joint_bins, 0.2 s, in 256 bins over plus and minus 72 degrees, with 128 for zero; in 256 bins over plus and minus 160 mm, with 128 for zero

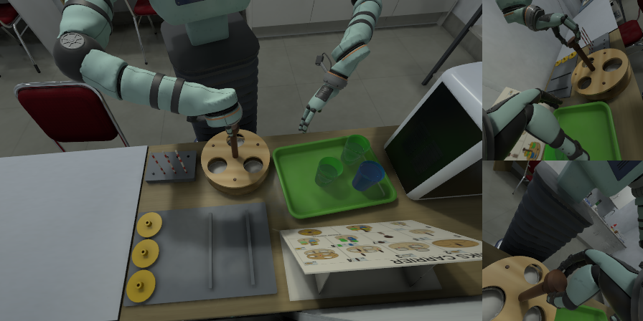R joints 75 35 -83 83 145 -87 -68, 390 -43 224, 1 -1 -100, -83 56 -1, 35, tips 11 15 104, 20 63 105, 5 62 105. L joints 34 60 -45 107 91 -60 -2, 433 198 203, 0 0 -100, -49 87 0, 81, tips 13 10 103, 18 -89 104, 3 -89 105. Torso joints 343. Base. Camera 829 -149 756, -51 14 -85, 34 94 -4

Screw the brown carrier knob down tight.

126 141 126 146 108 165 155 64 128 124 130 128 130 129 128 130 129 128 128 128 128 128 128 128 255 128 128 128 128 128 128 128 128 128 128 128 128 128
